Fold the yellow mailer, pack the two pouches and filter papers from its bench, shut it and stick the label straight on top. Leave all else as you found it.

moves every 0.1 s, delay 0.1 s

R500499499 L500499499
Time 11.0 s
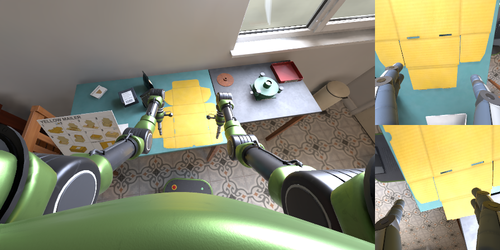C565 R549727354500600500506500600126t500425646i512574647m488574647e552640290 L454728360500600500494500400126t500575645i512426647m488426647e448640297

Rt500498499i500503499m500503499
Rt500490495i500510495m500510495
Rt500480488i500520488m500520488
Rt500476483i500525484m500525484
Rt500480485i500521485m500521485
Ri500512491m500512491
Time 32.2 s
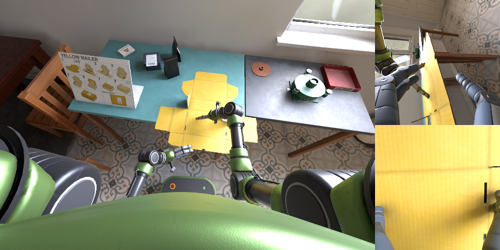C565 R540710358504597524599498490126t500397627i512602629m488602628e554653258 L499703307590531532471595490073t500546646i512456647m488456647e434646213

L506467536499502503500
L506456529498503504500
L507452529498504506500
Rm500495504 L509455537498504506500
L510463545499505506500t500496500
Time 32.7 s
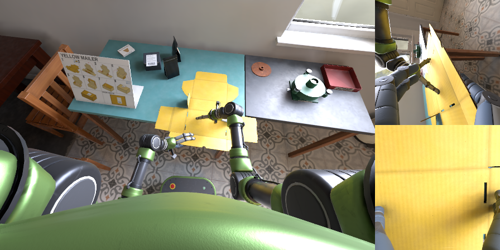C565 R540710358504597524599498489126t500397627i512602629m488602628e554653258 L501688322589537527465593489076t500549645i512456647m488456647e437650225

L512476553499505506500t500494500
L512489557499505506500t500494500
L512505558499504506500t500494500
Rm500494505 L512515554500504506500
L509515539500503505500t500495501
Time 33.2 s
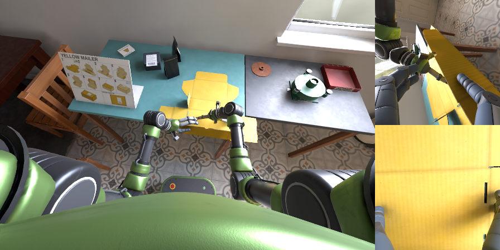C565 R540710358504597524599499489126t500397627i512602629m488603628e554653257 L505684342587545521457589489071t500544645i512456647m488456647e443654250

Rm500493505 L505509519
L499497494501499499500
Rt500503503 L495488475502497496500t500503500
L491487461502496494500t500504500
Rm500493505 L486492454502496494500t500505500
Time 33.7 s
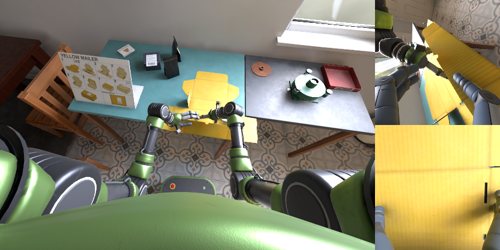C565 R540710358504597524599498489126t500396626i512602629m488603628e554653257 L505684342587545521457589489067t500540646i512456647m488456647e443654247

Rt500505504 L477503456502497495500t500505500
L471511462502498496500t500504500
Rt500506505 L476511475501499497500
Lt500501500
L496503496
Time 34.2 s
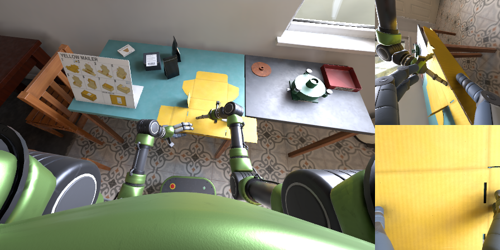C565 R540710359505597524599498489126t500397626i512602629m488602629e554653257 L496685327589539526463592489073t500546646i512456647m488456647e441651229

Lt500499500
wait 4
L500500500
hold
hold
Rm500494505 L482511506500500501500
Rt500506505 L465521512500501502500
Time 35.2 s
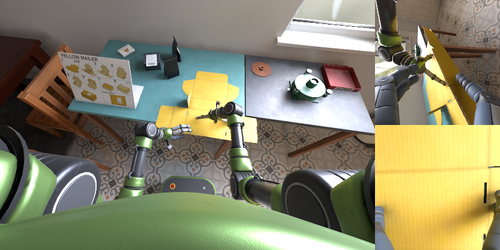C565 R540710358505597524599498489126t500397626i512602629m488602628e554653257 L494686326589539525463592490072t500545646i512456647m488456647e441651229

L456524520500502502500
L461518526500504501500
L480504533502507499500
L499492539505510497500
L519485538507513496500
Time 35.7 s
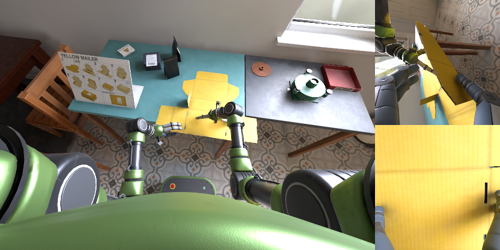C565 R540710358504597524599499489126t500397627i512602629m488603628e554653257 L482691337590538520462592494072t500545646i512456647m488456647e444653241

Rt500505504 L533484532508514496500
Rm500492506 L543487519508514496500
L549492506507513497500
L549499490507511498500
L545505478506510499500
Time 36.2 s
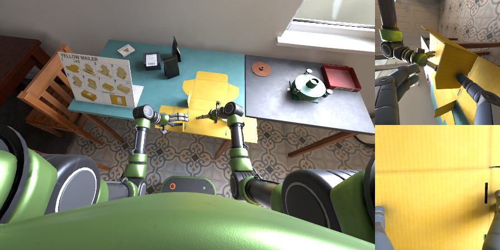C565 R540710358504597524599499489126t500397627i512602629m488603628e554653257 L496686344594532507467594509073t500546646i512456647m488456647e444654252

Rm500492506 L536512466505508500500
L527514461504506500500
L516512469
Rm500491507 L507506485
L498497510499499500500
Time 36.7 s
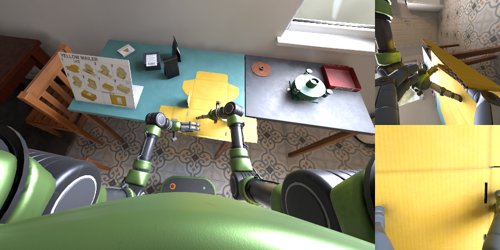C565 R540710358504597524599499489126t500397627i512602629m488603628e554653257 L508690332595532500468593518072t500545646i512456647m488456647e442654244

Rt500504504 L490490529498497500500
L480486540496495500500
L471486540495494500500t500500499
L461490533495492500500
L457494524495491500500t500501500
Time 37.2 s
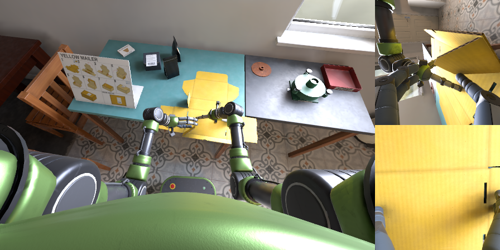C565 R540710358505597524599498489126t500396626i512602629m488603628e554653257 L500686344595532505468594512072t500545645i512456647m488456647e444654254

Rt500506505 L466497514
Rm500491507
Rt500506505 L494499502499499501500
Rt500506505
hold
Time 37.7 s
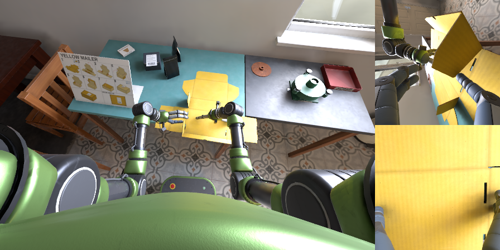C565 R540710358505597524599498489126t500396626i512602629m488603628e554653257 L492685347594533509467594507073t500546646i512456647m488456647e444654255

Rt500507505
hold
L498501497500499499500
Rm500490507 L490504482498496497500
L480508464497493494500
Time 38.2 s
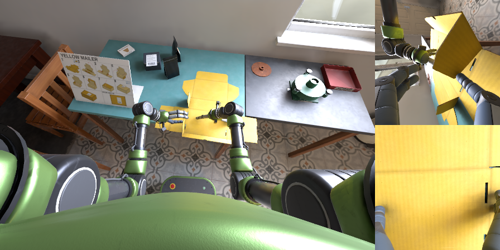C565 R540710358504597524599499489126t500398628i512602629m488604628e554653257 L491685347594532509467594506073t500546646i512456647m488456647e444654254

Rt500504503m500489508 L470512454496490493500
L464516455496490492500
L457521468496490493500
Rt500503503m500489508 L452526481497491493500
L447531492498492493500
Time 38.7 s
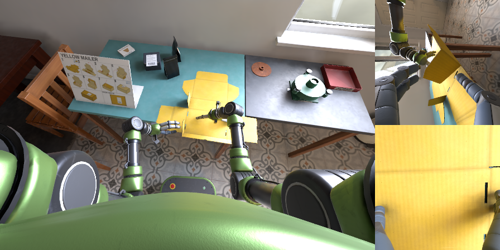C565 R540710359504597524599499489126t500398627i512602629m488603628e554653257 L475692332595523521477597497073t500546646i512456647m488456647e447653237

Rt500504503 L446534498500492493500
Rt500505504 L448538501501493493500
L454542502501493493500
L466549502502495493500
L478554503502496493500
